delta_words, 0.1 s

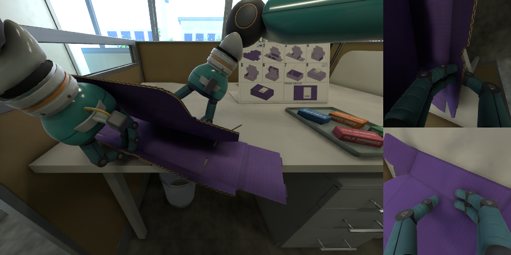R -18 167 298, -50 86 -1, 86 50 -8, 30, tips 0 -25 146, 12 23 147, -12 21 145. L -133 176 222, 19 85 49, -38 52 -76, 0, tips 0 25 144, 12 11 140, -12 12 140. Base. Head 0 32. Camera 224, 0 53 85, 100 0 0

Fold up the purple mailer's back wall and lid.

R right 2 down 15 away 2 tipaway 1 open 19t500500500i500500500m500536505 L right 1 away 2 tipaway 0t500482494i500508495m500510494
